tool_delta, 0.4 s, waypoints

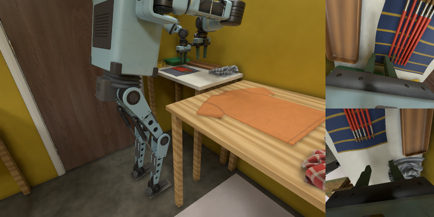R 251 213 1191, 0 100 -1, 85 1 53, 51. L 153 279 1404, -1 100 0, -85 -1 -52, 24. Base. Camera 1127, -3 44 90, 100 6 0

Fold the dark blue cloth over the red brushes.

R604529556500501500477 L500500500500500500500 B500500500
